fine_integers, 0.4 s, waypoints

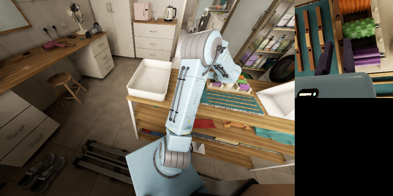R 336 -517 67, 58 -49 -65, -65 -76 0, 21. Base. Camera 11 151 493, 60 -28 -75, -43 -91 0
33573,-51661,6687,24561,-9023,11365,2144,0,0,0

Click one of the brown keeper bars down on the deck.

33587,-51902,7771,24566,-9007,11362,2144,-1,-1,3
